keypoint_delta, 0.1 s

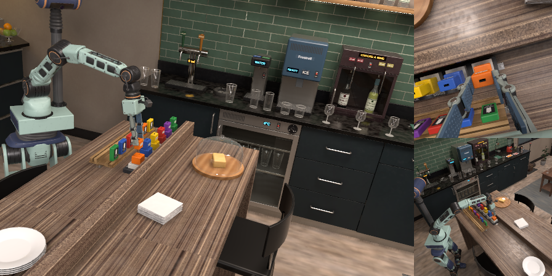R -219 687 1545, 17 98 -5, -28 0 -96, 39. Base. Camera 842, 5 39 92, 99 -12 0

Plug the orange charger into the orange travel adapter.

R501503500497500491503500509 B500500500
